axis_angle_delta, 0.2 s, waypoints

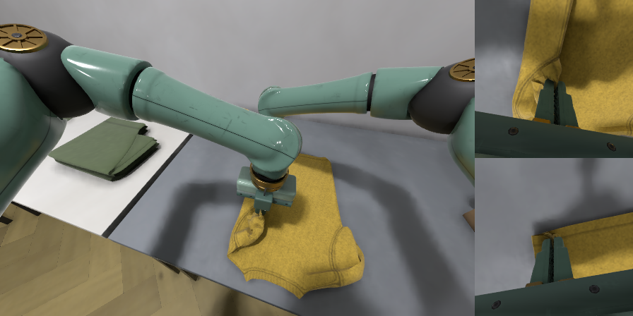R 673 -116 38, 33 -11 -94, -28 -96 1, 3. L 406 -59 58, 0 -1 -100, -25 -97 1, 3. Base. Head 0 45. Camera 217 0 423, 71 0 -71, 0 -100 0

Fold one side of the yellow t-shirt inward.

right position: -0.1 -0.4 -0.4; gripper: 0.5
left position: -0.3 -1.0 -0.8; rotation: 0.01 0.09 1.00 0.5; gripper: 0.5
base: 0.0 0.0 0.0
head: 0.1 0.0
